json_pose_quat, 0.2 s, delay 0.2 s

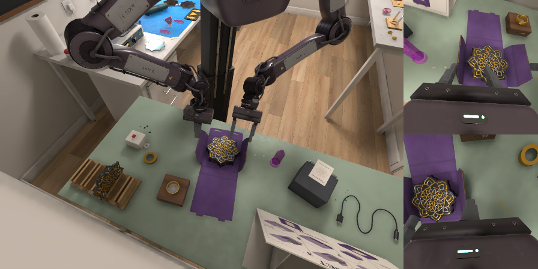R 189 -263 75, 27 -21 -94, -67 -75 -2, 0. L 287 -112 78, 49 -51 -71, -66 -74 7, 66. Base. Camera 619 -464 757, -51 26 -82, 47 88 -1
{"right": {"position": [0.189, -0.263, 0.075], "rotation": [0.053, 0.919, -0.353, 0.166], "gripper": 0.000}, "left": {"position": [0.287, -0.112, 0.078], "rotation": [0.165, 0.868, -0.317, 0.345], "gripper": 0.066}, "base": [0.000, 0.000, 0.000]}

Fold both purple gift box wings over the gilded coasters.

{"right": {"position": [0.212, -0.240, 0.078], "rotation": [0.029, 0.931, -0.338, 0.132]}, "left": {"position": [0.264, -0.135, 0.083], "rotation": [0.185, 0.854, -0.301, 0.383]}}
